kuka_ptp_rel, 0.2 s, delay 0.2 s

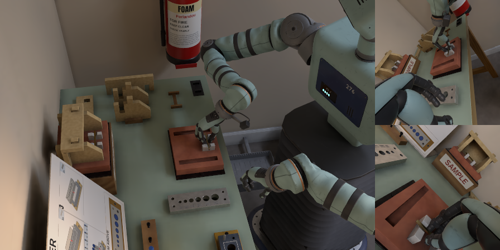R joints 48 51 -49 133 81 -139 144, 429 -176 890, 1 1 -100, 93 -36 0, 2, tips 13 30 105, 20 45 106, 5 46 105. L joints 79 68 -66 120 106 -59 16, 441 99 972, 0 0 -100, -36 93 0, 23, tips 12 -21 104, 20 -57 105, 6 -58 105. Torso joints 228. Base. Camera 920 587 1931, -33 -60 -73, -88 48 1

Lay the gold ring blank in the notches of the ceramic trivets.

R: PTP_REL {A1 0.26, A2 0.10, A3 0.05, A4 0.11, A5 0.53, A6 -0.29, A7 0.31}
R: GRIP(16.6)
R: SET_thumb({thumb_x -0.1, thumb_y -7.0, thumb_z -0.1})
R: SET_index({index_x -0.1, index_y 8.5, index_z -0.1})
R: SET_middle({middle_x 0.0, middle_y 7.1, middle_z 0.0})
L: GRIP(23.0)
